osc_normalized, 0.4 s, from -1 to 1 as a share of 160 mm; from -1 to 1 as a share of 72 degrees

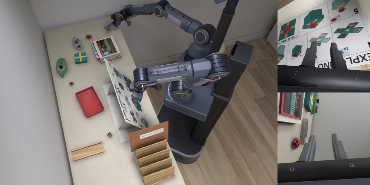R 738 -141 104, 39 92 -8, -18 16 97, 30. L 236 386 295, 15 -11 -98, -24 96 -14, 26. Base. Camera -51 975 1394, 22 -47 -85, -90 -43 0

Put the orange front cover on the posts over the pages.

[0.000, 0.000, 0.000, 0.000, 0.000, 0.000, 0.45, -0.451, 0.460, 0.090, 0.137, 0.123, 0.294, 0.53, 0.000, 0.000, 0.000]
